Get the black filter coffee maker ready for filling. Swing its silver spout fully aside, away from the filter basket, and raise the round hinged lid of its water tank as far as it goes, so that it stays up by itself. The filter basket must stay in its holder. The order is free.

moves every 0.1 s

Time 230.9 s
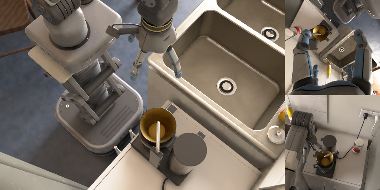C568 R506642334500600499566500575126t500427623i572500623m500572623r428500623e456603376

R498499500
Rt500506503i497500501m500497501r503500501
Rt500526508i483500506m500483506r517500506
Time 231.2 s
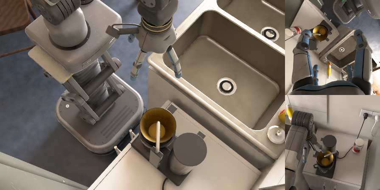C568 R506642334500600499566500575126t500428623i572500623m500572623r428500623e456603376

Rt500554507i465500509m500465509r535500509
Rt500574494i454500507m500454507r546500507
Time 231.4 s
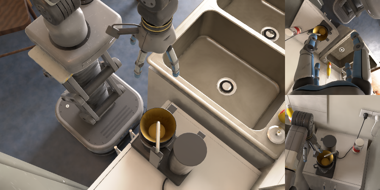C568 R506642334500600499566500575096t500451631i560500628m500560628r440500628e456603376

Rt500572480i457500502m500457502r543500502
Rt500547480i471500499m500471499r529500499
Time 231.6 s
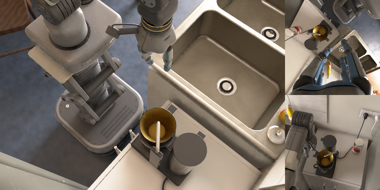C568 R506642334500600499566500575037t500488629i539500632m500539632r461500632e456603376

Ri491500499m500491499r509500499
Rt500508494i497500499m500499500r503500499
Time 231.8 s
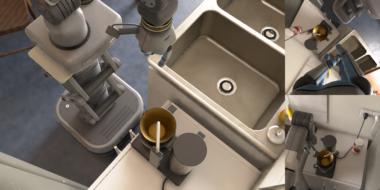C568 R506642334500600499566500575000t500518615i521500631m500523631r479500631e456603376

Rt500499500i495500493m500491493r505500493
Rt500490506i494500478m500491478r506500478
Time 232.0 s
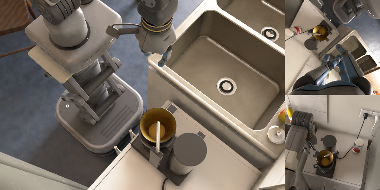C568 R506642334500600499566500575000t500518615i519500630m500524631r481500630e456603376

Rt500483508i498500465m500492464r502500465
Rt500484508i504500467m500499465r496500467
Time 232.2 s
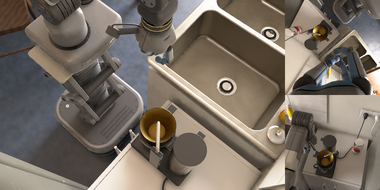C568 R506642334500600499566500575000t500517615i512500619m500521624r488500619e456603376

Rt500487506i507500482m500495471r493500482
Rt500494502m500502490
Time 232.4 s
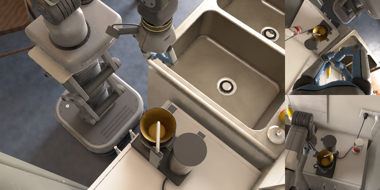C568 R506642334500600499566500575001t500503622i516500594m500517595r484500594e456603376

Rt500497501i504500498m500503497r496500498
R499499500i502500497m500502499r498500497
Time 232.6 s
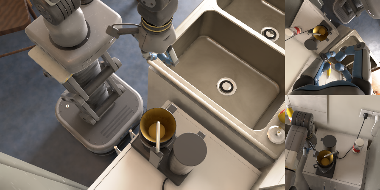C568 R506642334500600499566500575004t500501622i518500594m500518593r482500594e456603376

R500503497499507500500m500501498
R503509492497517500500
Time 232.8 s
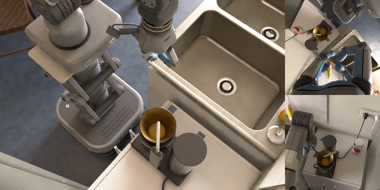C568 R506642333500600499569501572006t500500623i519500591m500519592r481500591e456603376

R506514487496527501500
R507519484495535501500
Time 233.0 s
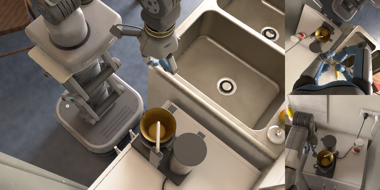C568 R508645330499600496582503558006t500500623i519500591m500519591r481500591e457604375

R508522482493538499500
R508522482493539499500
